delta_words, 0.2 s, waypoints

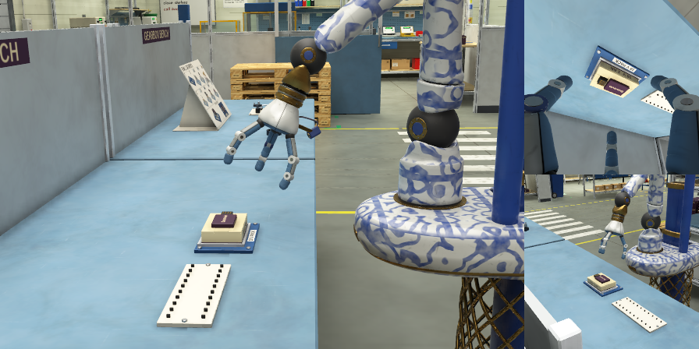R -15 306 1263, -43 90 -10, -5 -14 -99, 124, tips 0 -70 147, 61 35 147, -60 35 147. Base. Camera 1311, -1 24 97, 100 2 0

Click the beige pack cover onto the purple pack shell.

done
